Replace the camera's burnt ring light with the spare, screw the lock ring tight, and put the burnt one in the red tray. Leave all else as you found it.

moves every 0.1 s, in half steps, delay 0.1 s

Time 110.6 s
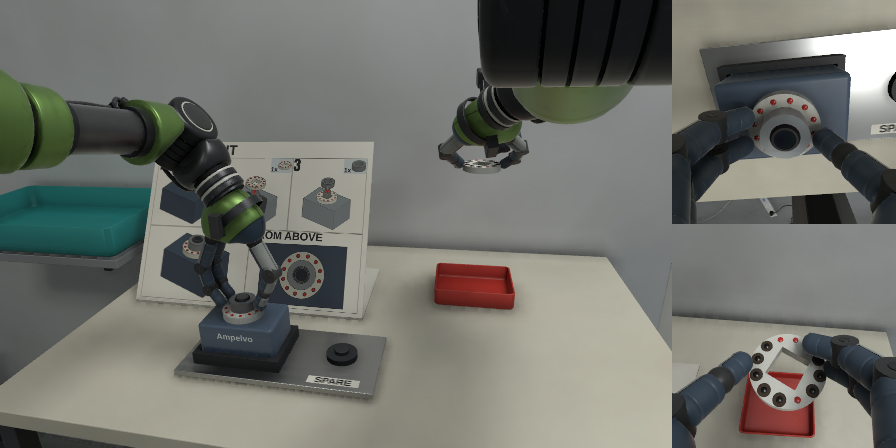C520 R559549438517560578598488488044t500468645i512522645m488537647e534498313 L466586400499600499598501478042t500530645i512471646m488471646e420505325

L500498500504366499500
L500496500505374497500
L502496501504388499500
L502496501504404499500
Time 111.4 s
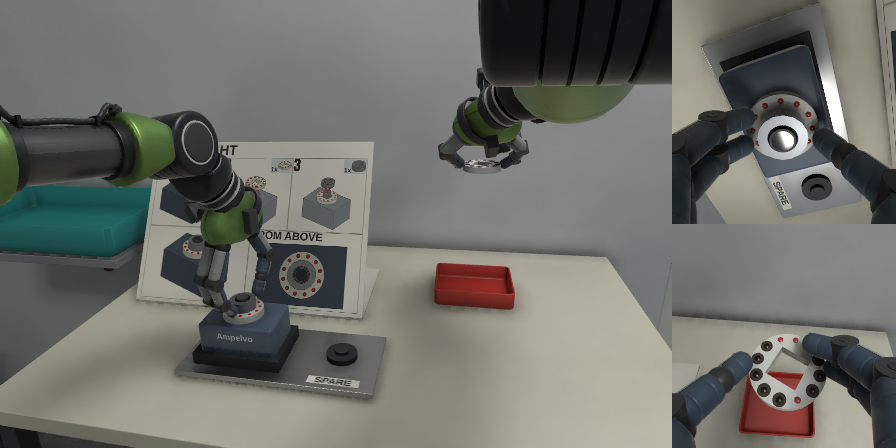C520 R559549438517560578598488488044t500468645i512522645m488537647e534498313 L466586401500600500559500581042t500530645i512471646m488471646e417508312

hold
Lt500496500i500505500m500505500
L499498498t500492500i500508500m500508500
Lt500493499i500506499m500506499
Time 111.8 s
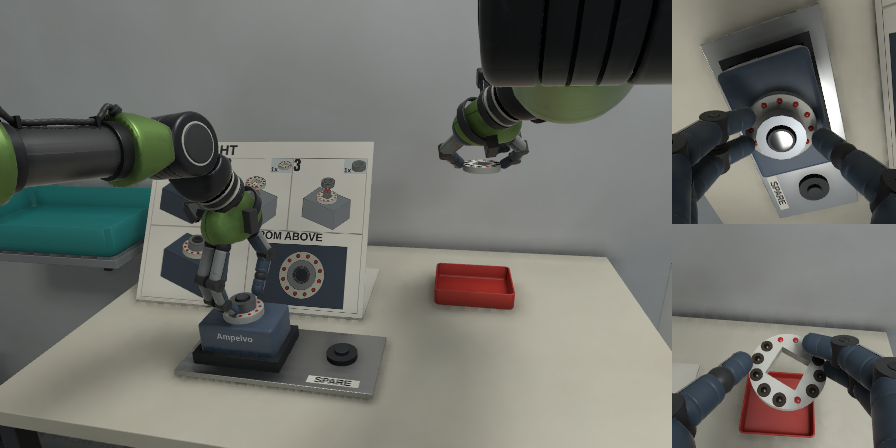C520 R559549438517560578598488488044t500468645i512522645m488537647e534498313 L466585401500600500559500581039t500528645i512472646m488473646e417508312

L499498498500502500500t500499500i500502500m500502500
Li500504500
hold
Li500504500
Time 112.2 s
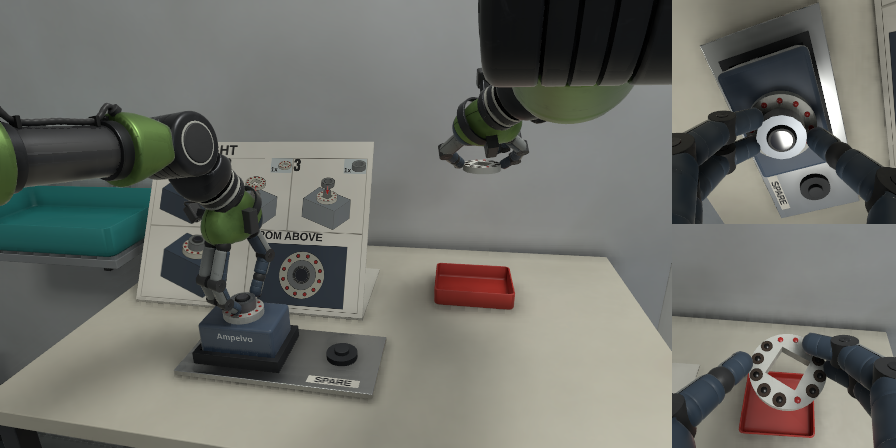C520 R559549438517560578598488488044t500468645i512522645m488537647e534498313 L466585401500600500560500580032t500526645i512478647m488476646e417508312

Lt500492498i500506498m500507498
L501498498500502500500t500483494i500512496m500513496
L500498500500506500500t500486496i500509497m500510497
L501498498500520500500t500485495i500511496m500510497
L499498498500540500500t500483494i500514495m500513496
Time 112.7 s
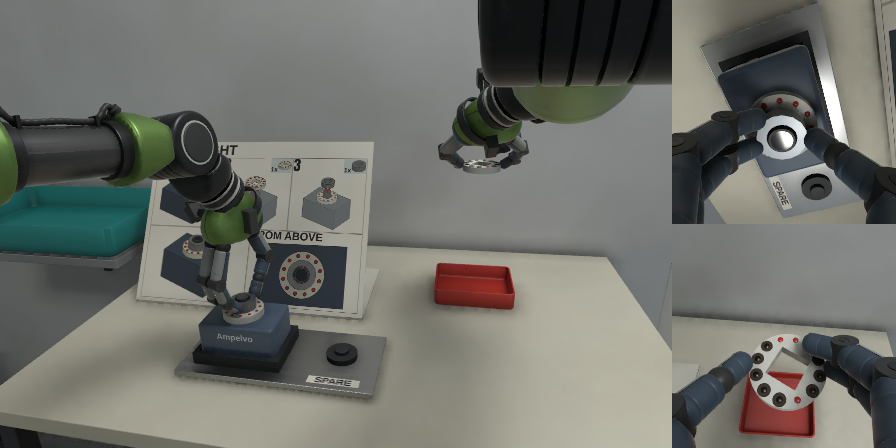C520 R559549438517560578598488488044t500468645i512522645m488537647e534498313 L466585401500600500563500578028t500523644i512479646m488478646e417508312

L499498498500570500500t500482494i500515495m500514496
L499498498500594500500t500481493i500516495m500515496
L499498498501610498500t500478492i500518494m500516495
L499498498501618498500t500475490i500520493m500519494
